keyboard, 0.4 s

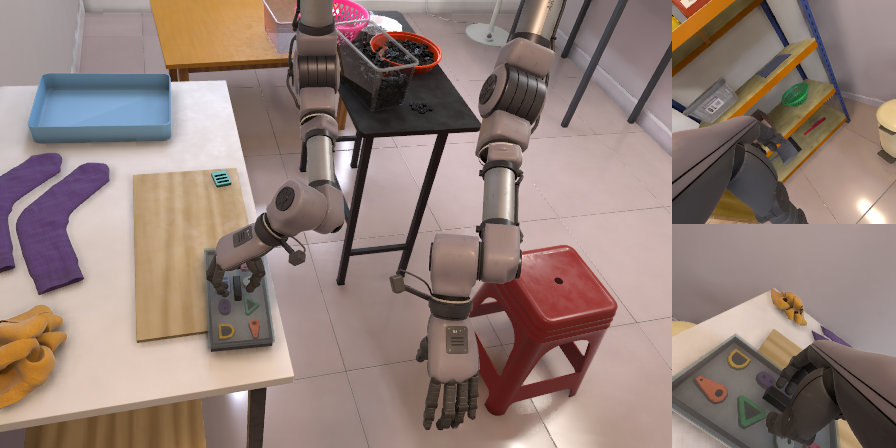R -86 868 703, -2 100 0, -98 -2 -20, 31, tips 16 22 124, 22 68 125, 5 68 125, -11 40 66, -27 38 59. L 246 812 481, 0 100 0, -8 0 100, 96, tips 15 12 123, 26 -105 124, 5 -106 125, -16 -106 122, -40 -102 103. Base. Camera 916, 8 69 72, 99 -12 0

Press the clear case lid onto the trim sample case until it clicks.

R> r11 x19 thumb 0 12 -1 index -1 -3 0 middle 0 -4 -1 ring 0 0 -1 little 0 0 -1
